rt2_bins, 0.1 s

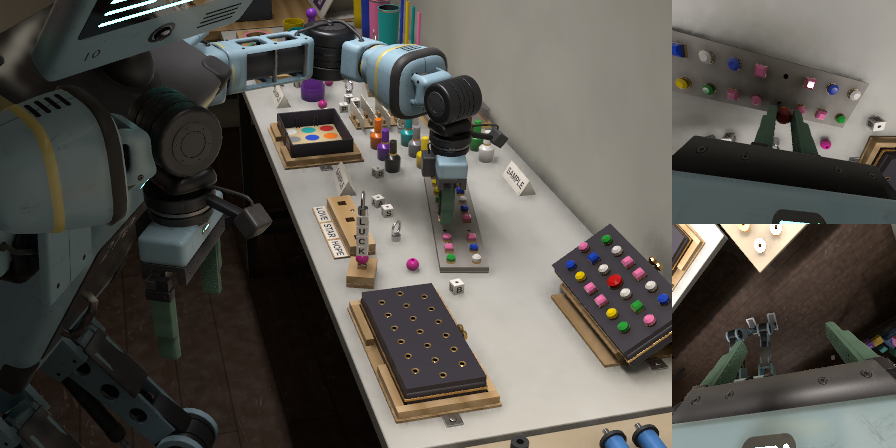R 332 -314 260, 0 0 -100, 0 -100 0, 110. L 523 340 51, 0 0 -100, 24 -97 0, 21. Base. Camera 670 -1060 827, -21 84 -50, 97 24 0

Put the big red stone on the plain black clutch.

0 128 128 128 128 128 128 0 129 111 134 128 127 130 254 128 128 128
